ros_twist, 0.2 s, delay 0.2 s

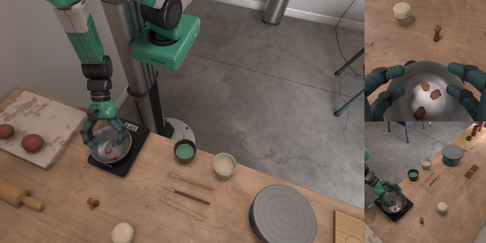R 53 -479 120, 26 -65 -71, -93 -37 0, 58, tips 18 -34 137, 18 39 142, -18 39 142, -18 -40 142. Camera 402 -653 749, -19 48 -86, 93 37 0

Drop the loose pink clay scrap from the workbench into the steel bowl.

twist: {linear: {x: -0.014, y: 0.037, z: 0.070}, angular: {x: 0.00, y: 0.00, z: 0.00}}
gripper: {position: 0.079}
thumb: {thumb_x: 0.000, thumb_y: 0.000, thumb_z: 0.000}
index: {index_x: 0.000, index_y: 0.000, index_z: 0.000}
middle: {middle_x: 0.000, middle_y: 0.000, middle_z: 0.000}
ring: {ring_x: 0.000, ring_y: 0.000, ring_z: 0.000}
